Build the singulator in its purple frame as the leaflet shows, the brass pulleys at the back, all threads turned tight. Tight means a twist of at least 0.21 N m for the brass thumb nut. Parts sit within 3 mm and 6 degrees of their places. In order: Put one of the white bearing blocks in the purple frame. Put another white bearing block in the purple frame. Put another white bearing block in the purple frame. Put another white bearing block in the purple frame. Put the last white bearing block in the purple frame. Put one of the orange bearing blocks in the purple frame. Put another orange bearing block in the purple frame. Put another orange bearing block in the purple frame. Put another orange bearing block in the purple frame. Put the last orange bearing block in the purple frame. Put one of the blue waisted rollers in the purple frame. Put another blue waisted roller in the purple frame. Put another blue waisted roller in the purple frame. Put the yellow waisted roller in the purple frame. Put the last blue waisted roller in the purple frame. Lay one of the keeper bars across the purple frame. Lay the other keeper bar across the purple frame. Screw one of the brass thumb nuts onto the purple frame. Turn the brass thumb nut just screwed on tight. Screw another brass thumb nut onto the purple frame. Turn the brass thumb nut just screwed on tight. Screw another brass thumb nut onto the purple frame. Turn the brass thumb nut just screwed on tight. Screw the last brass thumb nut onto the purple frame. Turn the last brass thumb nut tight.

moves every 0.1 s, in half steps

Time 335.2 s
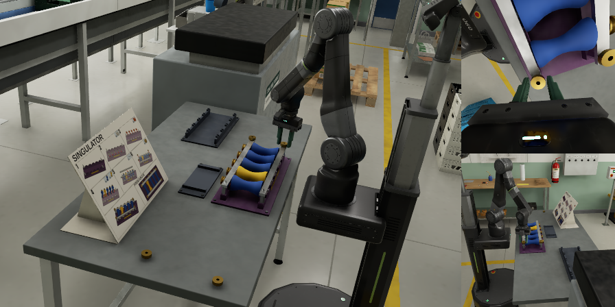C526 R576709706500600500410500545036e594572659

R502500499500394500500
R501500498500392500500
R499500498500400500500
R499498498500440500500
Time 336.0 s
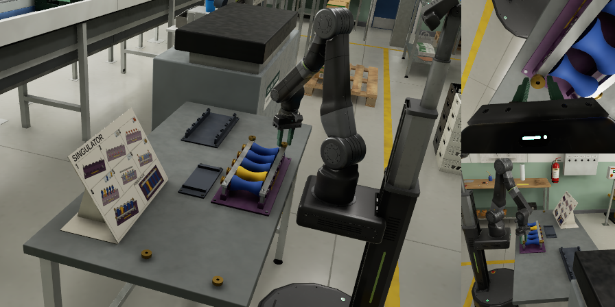C526 R576709707500600500409500458036e594572659

hold
hold
hold
hold
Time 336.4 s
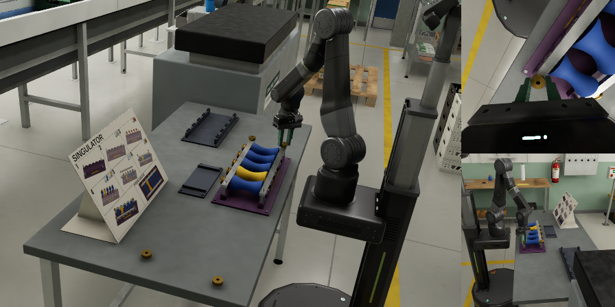C526 R576709707500600500409500458030e594572660

hold
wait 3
R499500498502544499500
R499500498500588500500
R499500498500602500500
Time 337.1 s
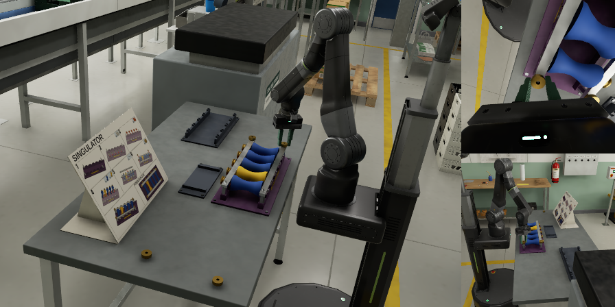C526 R576709707500600500402500481029e594572659

R499500498500602500500
R499500498500602500500
R499500498500598500500
R499500498500572500500
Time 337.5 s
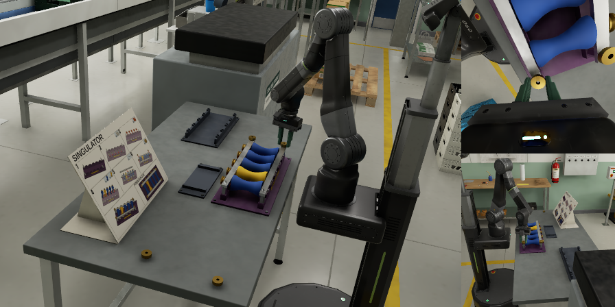C526 R576709707500600500422500563029e594572659

R499500498500546500500
R499500498500536500500
R499500498500534500500
R499500498500534500500
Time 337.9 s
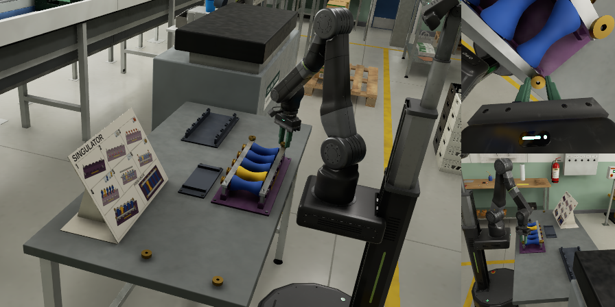C526 R576709707500600500446500584029e594572659

R499500498500538500500
R499500498500562500500
R499500498500590500500
R499500498500600500500
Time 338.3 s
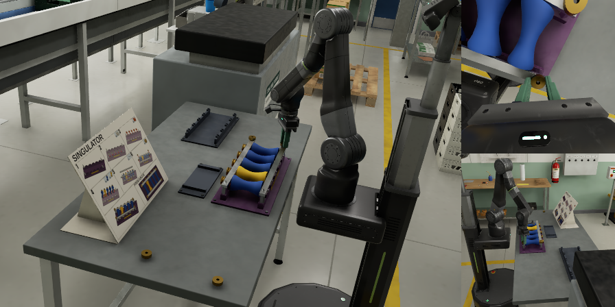C526 R576709707500600500491500600029e594572660

R499500498500602500500
R499500498501602502500
R499500498501598502500
R499500498500574500500
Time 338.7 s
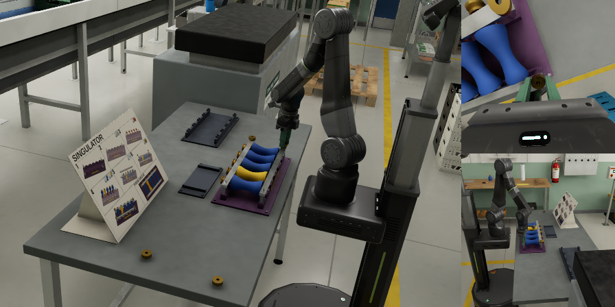C526 R576709707500600500563500578029e594572659

R499500498500548500500
R499500498500536500500
R499500498500534500500
R499500498500534500500
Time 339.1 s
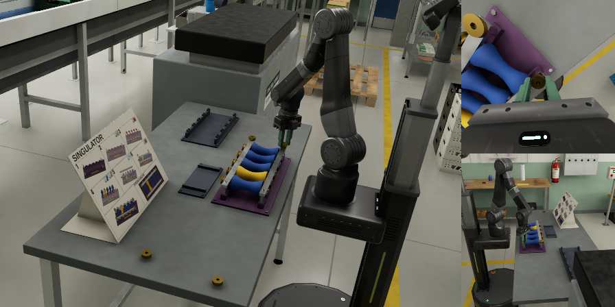C526 R576709707500600500585500553029e594572659

R499500498500532500500
R499500498500526500500
R499500498500520500500
R499500498500518500500
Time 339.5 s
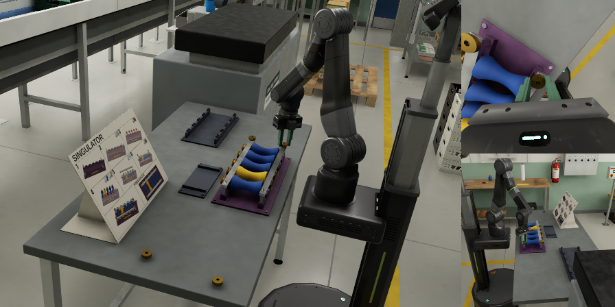C526 R576709707500600500594500535029e594572659

R499500498500518500500
R499500498500518500500
R499500498500520500500
R499500498500532500500
